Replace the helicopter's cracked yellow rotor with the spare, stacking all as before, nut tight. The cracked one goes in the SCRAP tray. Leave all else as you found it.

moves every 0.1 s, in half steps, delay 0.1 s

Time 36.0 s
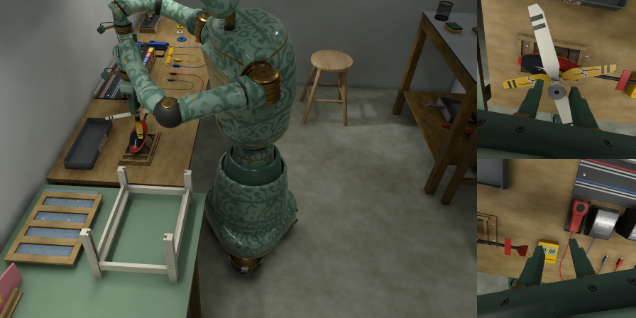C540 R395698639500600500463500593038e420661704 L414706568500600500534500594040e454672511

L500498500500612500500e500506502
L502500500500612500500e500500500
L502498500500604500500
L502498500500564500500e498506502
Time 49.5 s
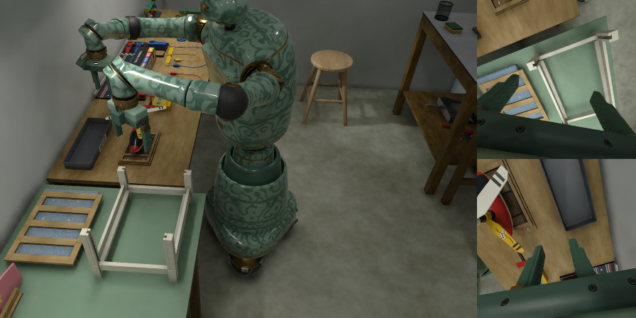C540 R382699590500600500402500519038e399667656 L435683489499600499573500431110e505637470

L612502467500558497500
L612502467502558499500
L612502467500560497500
L612502467500560497500
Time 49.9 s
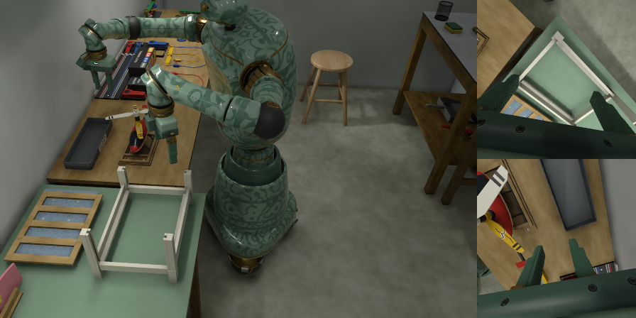C540 R382699589500600500402500519038e399667656 L459683481499600500535500406110e528646464

L610504469500558497500
L609510470500558497500
L604526471500556497500
L593544473500550497500
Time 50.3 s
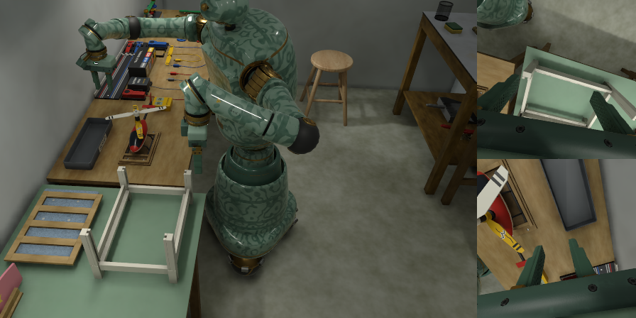C540 R382699590500600500402500519038e399667656 L483687474498600500492500400110e551659466

L572562480500538497500
L551574485499526496500
L530582492500516497500
L516586497502510499500
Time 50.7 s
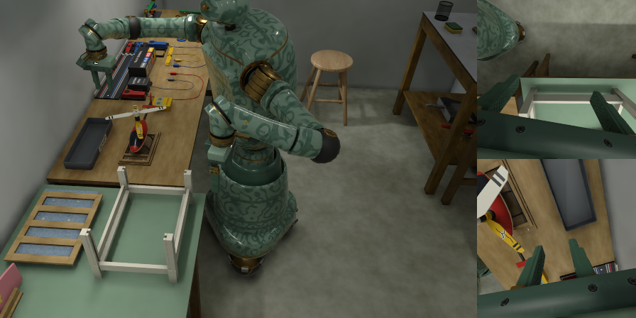C540 R382699590500600500402500519038e399667656 L495703470500600500470500404110e564671472

L508588501
L504584502e515530514
L501568502e509528511
L498548501
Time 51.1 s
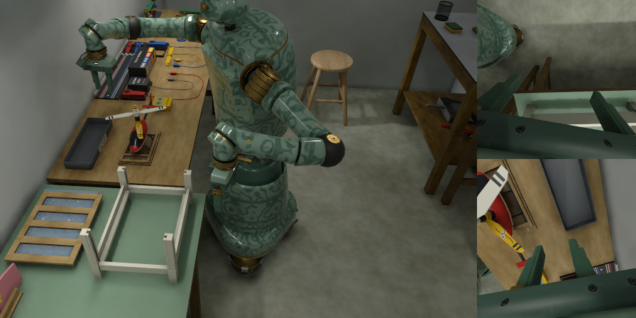C540 R382699589500600500402500519038e399667656 L496721470500600500468500405110e568677475

L498524501
L501506502
hold
hold
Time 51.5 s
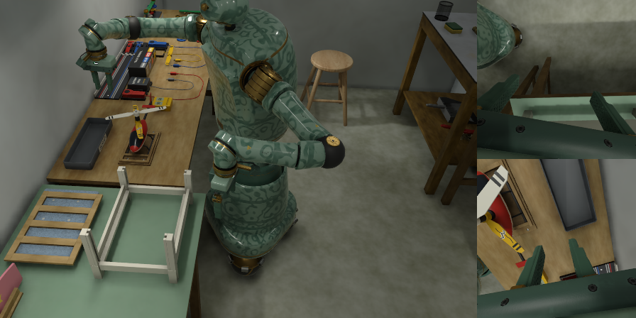C540 R382699590500600500402500519038e399667656 L496724470500600500469500405110e568677476

L502520509501500504500
L504544517501500507500e521508516
L510564523502500509500e527500519
L512576526502500509500e530494519
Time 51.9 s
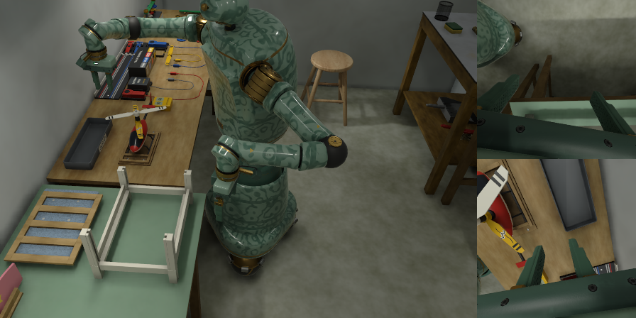C540 R382699589500600500402500519038e399667656 L497734473496600501468500405110e572678478

L512580529502498509500e522486513
L510580531503498510500e512476505
L509580532503498510500e502472496
L507578533502496509500e487472485
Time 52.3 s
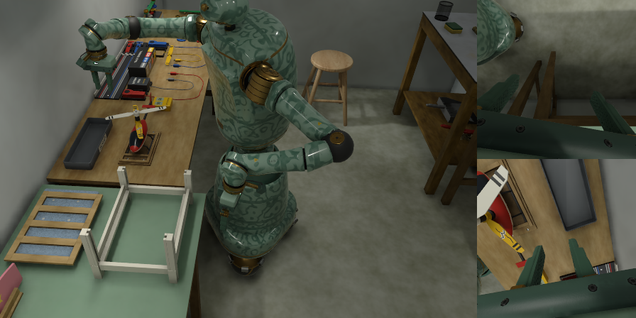C540 R382699590500600500402500519038e399667656 L499752479489599503470500405110e574674479

L507578536502496509500e471474475
L506578537502494509500e456478467
L503578537502492509500e438488461
L500576537503492510500e426500460
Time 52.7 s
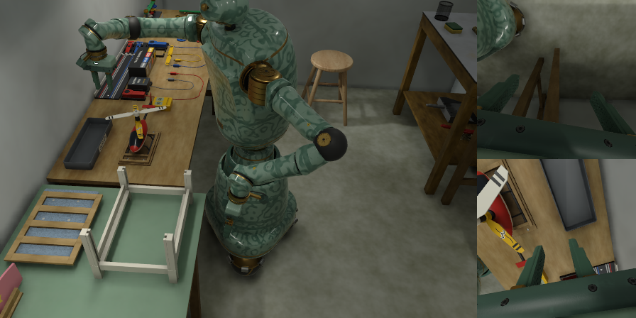C540 R382699590500600500402500519038e399667656 L501770487483598504474499403110e564669472

L499576538502492511500e420514466
L500572537501494510500e425530474
L499558533502496509500e447538487
L498542525502496509500e470534496
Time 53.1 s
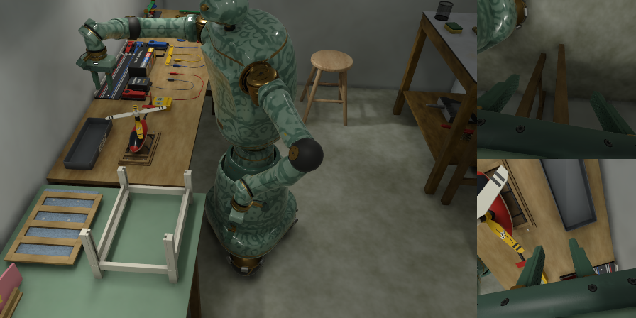C540 R382699589500600500402500519038e399667656 L500786495476597505478500402110e548675466

L500520513
L500504503500498503500
hold
L500500500500500500500
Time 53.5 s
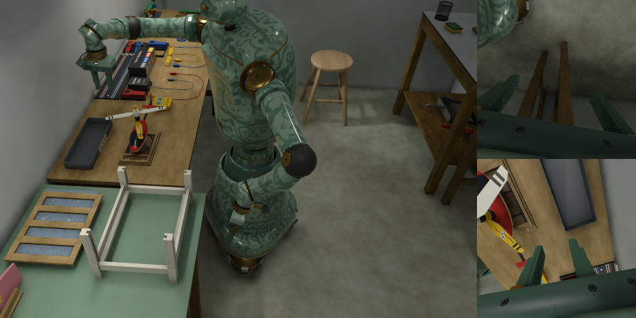C540 R382699590500600500402500519038e399667656 L500789497473596505480500402110e547677466

L503498500499506498500
L508488501498536491500
L513478500495566485500
L514474498491582484500
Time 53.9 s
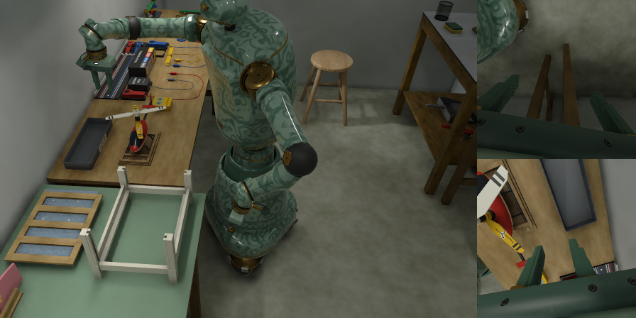C540 R382699590500600500402500519038e399667656 L502787497480598509455499410110e548675466

L516472497490586485500e514490504
L515472495488586486500e515498505
L515472493485588489500
L512472492484588493500
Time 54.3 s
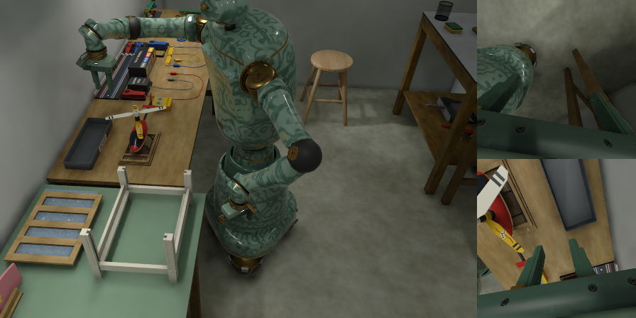C540 R382699589500600500402500519038e399667656 L505781496496600507410500457110e551673466

L511472491485586495500
L509474492489582496500
L507476496496572498500
L504486499500542500500
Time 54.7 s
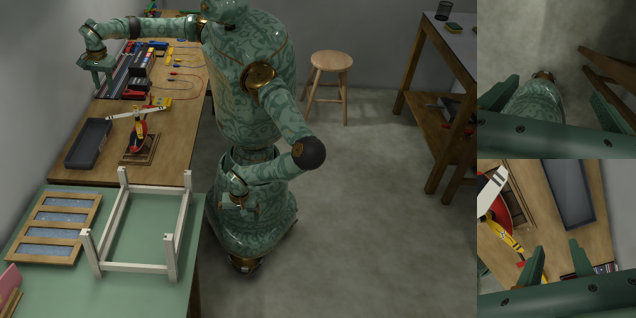C540 R382699589500600500402500519038e399667656 L507775494501600500402501518110e554671467

hold
hold
L500498500500500500500
L500498500
hold
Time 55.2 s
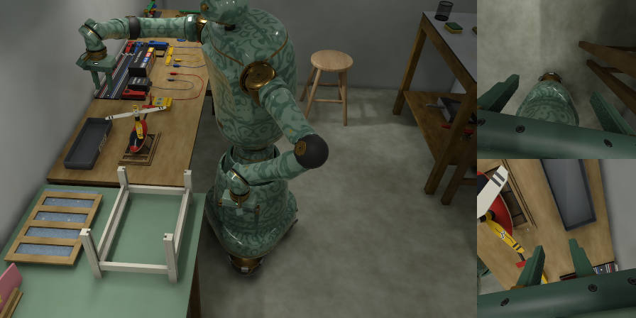C540 R382699590500600500402500519038e399667656 L507774494500600500403500524110e554671468

hold
B497502500
B492504500
B486508500
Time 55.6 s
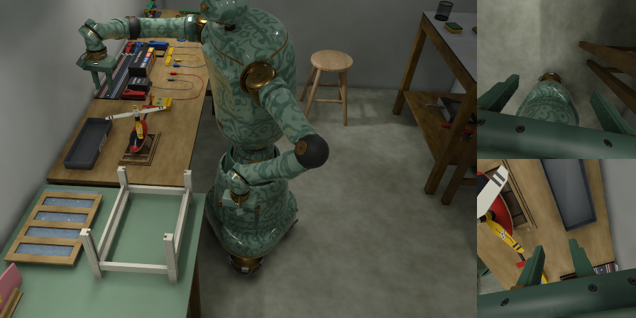C540 R383700589500600500402500519038e400667656 L508774494501600500403501524110e556671468

B480513500
B474516500
B470518500
B466520500
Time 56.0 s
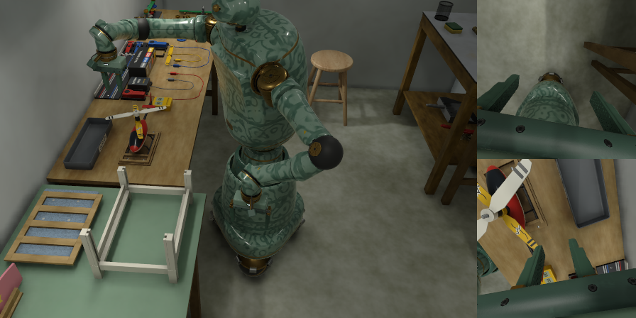C540 R395699588500600500402500518038e412667654 L521774493500600500403500523110e568671466

B462522499
B458524500
B455526500
B453527500
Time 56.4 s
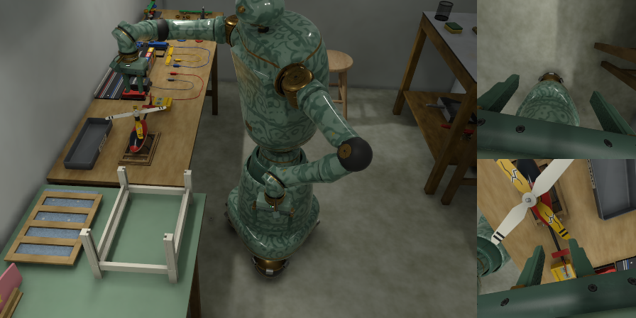C540 R417699586500600500402500518038e433667652 L542774491500600500403500523110e589671464

B451528500
B449529501
B448530500
B448530500
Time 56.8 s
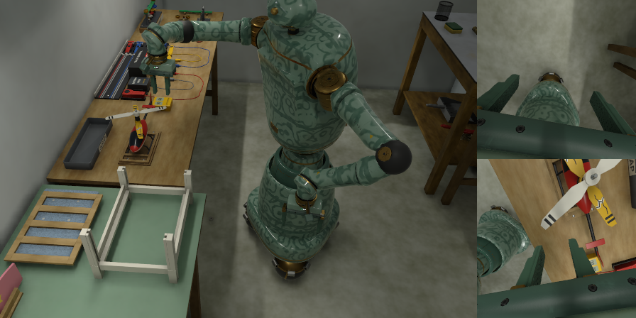C540 R443699583500600500402500518038e459667650 L568774488500600500403500523110e615671462

B449529500
B450529501
B451528500
B453527500
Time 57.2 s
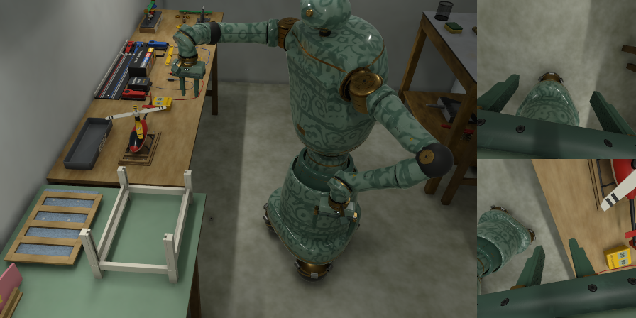C540 R469699581500600500402500518038e485667647 L594774486500600500403500523110e641671459

B456525500
B459524500
B462522501
B466519501
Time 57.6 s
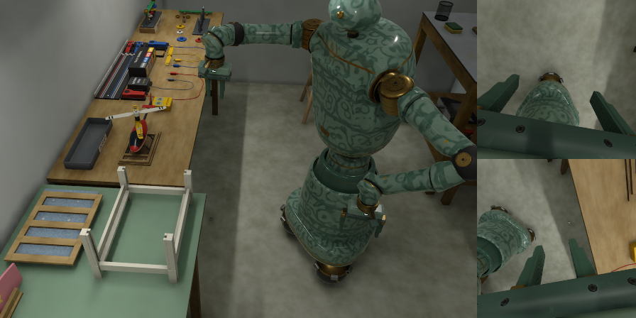C540 R490699579500600500402500518038e506667645 L616774483500600500403500523110e663671457

B471516500
B477514500
B482511500
B487507500
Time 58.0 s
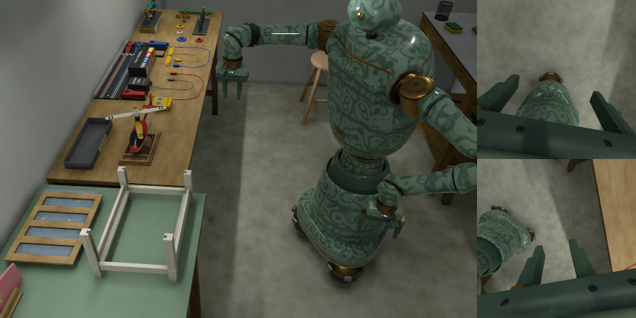C540 R503699577500600500402500518038e519667644 L628774482500600500403500523110e675671456

B492504500
hold
hold
hold
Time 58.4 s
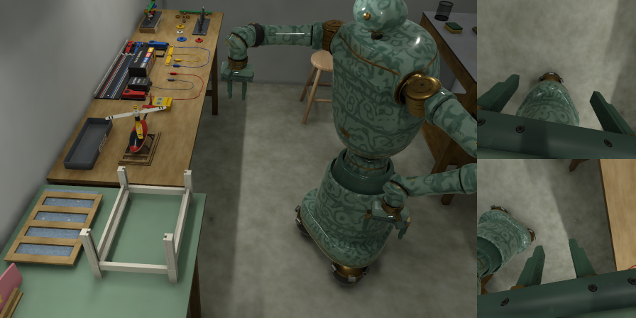C540 R505699577500600500402500518038e521667644 L630774482500600500403500523110e678671456

E488493
E462477
E429457
E399440
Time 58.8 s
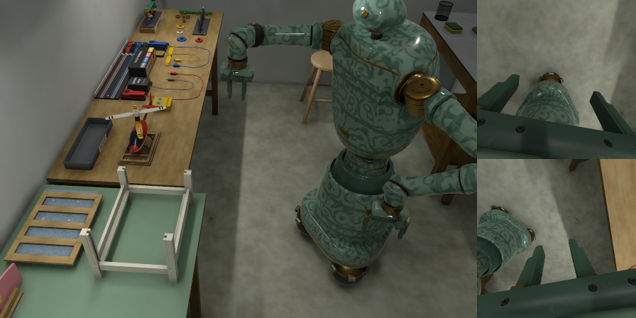C540 R505699577500600500402500518038e521667644 L630774482500600500403500523110e678671456

E381429
E379428
E395438
E426456
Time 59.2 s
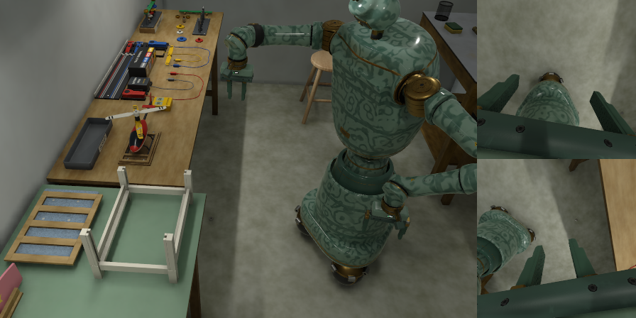C540 R505699577500600500402500518038e521667644 L630774482500600500403500523110e678671456

hold
hold
hold
hold
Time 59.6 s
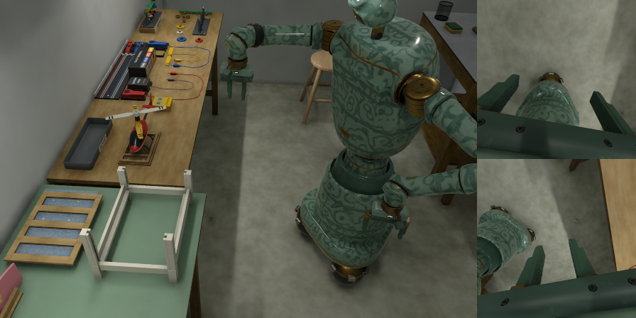C540 R505699577500600500402500518038e521667644 L630774482500600500403500523110e678671456

hold
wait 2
R507498485500464500500e499494488
R515496467500428500500e498490472
R519496459500414500500e499492466
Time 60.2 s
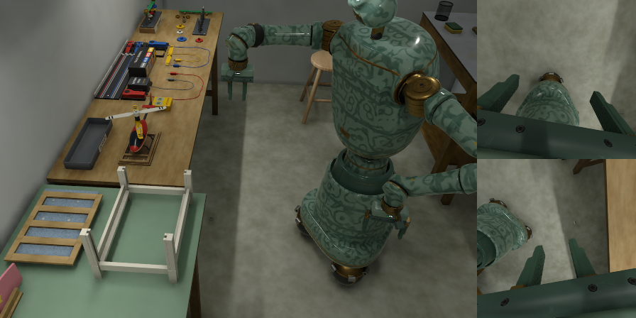C540 R506699574500600500400500491038e521666640 L630774482500600500403500523110e678671456

R519494459500410500500e501494464
R519494459500408502500e501498460
R519496457498406502500e503500460
R519498457500406500500e503500458
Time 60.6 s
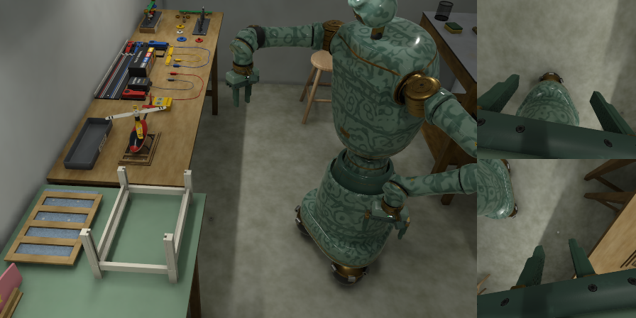C540 R510698564500600500430500428038e521665632 L630774482500600500403500523110e678671456

R519496459500408500500e505498460
R519496459500408500500e505496460
R519494457498406500500e507496460
R519496457498406500500e509500461
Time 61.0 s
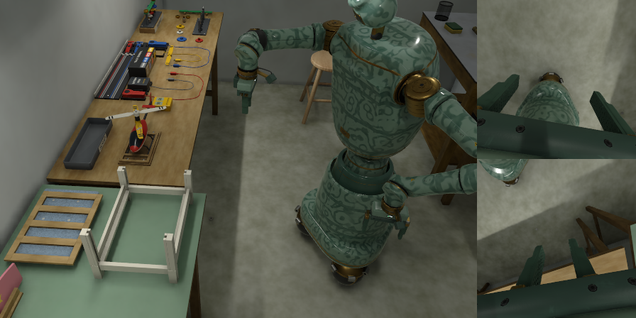C540 R514698555501600500495501400038e523665623 L630774482500600500403500523110e678671456

R519494459498408502500e509496461
R517496463498416502500e509496465
R515496467500428502500e511500467
R510496481500456500500
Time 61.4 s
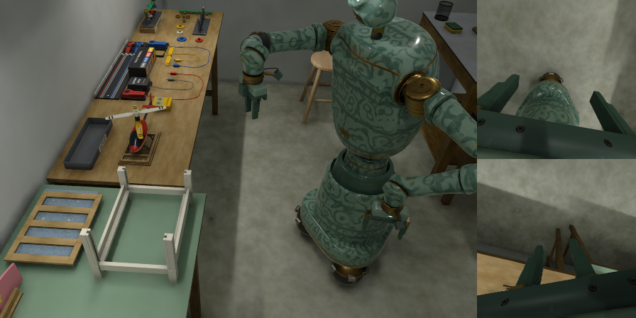C540 R518697546500600500556500417038e525664614 L630774482500600500403500523110e678671456

hold
hold
hold
hold
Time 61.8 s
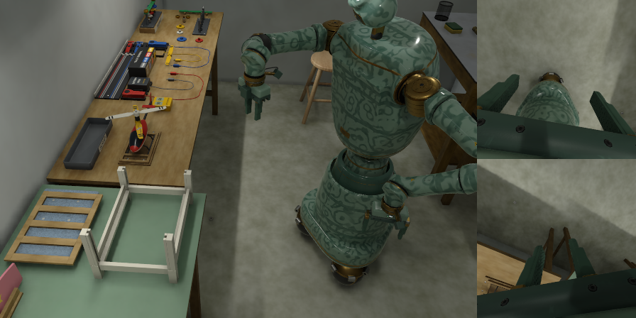C540 R518696545500600500561500421038e525664613 L630774482500600500403500523110e678671456

hold
R502500502
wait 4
B501500499
B503500499
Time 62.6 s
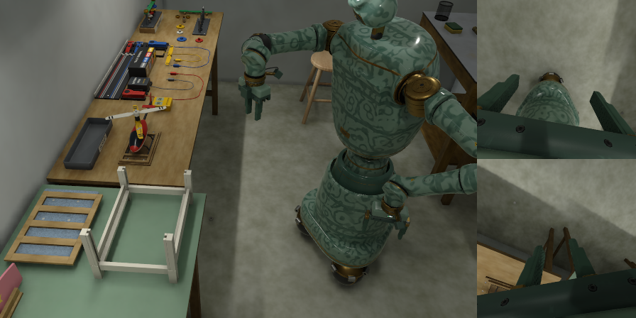C540 R518697546500600500561500420038e525664614 L630774482500600500403500523110e677671456

B505499498
B507499497
B508499497
B510499496
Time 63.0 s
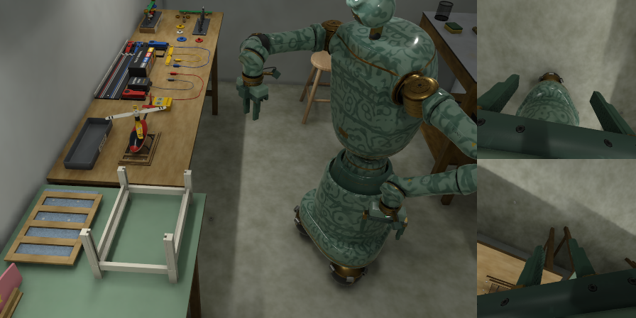C540 R515697546500600500560500420038e522664614 L627774482500600500403500524110e674671455

B512499495
B513498495
B514498495
B516498494
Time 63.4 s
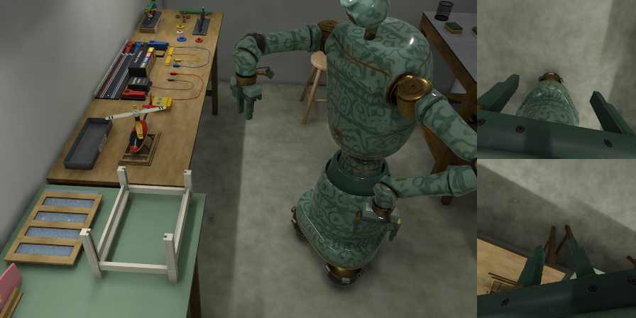C540 R510697546500600500559500419038e517664614 L620774480500600500403500525110e666671453

B517498493
B518497493
B520497492
B521497492
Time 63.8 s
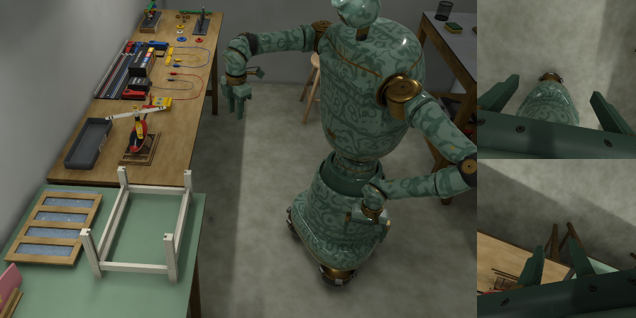C540 R501697547500600500557500418038e510664615 L610774479500600500404500527110e655671450

B522497491
B523497491
B524497491
B525497490
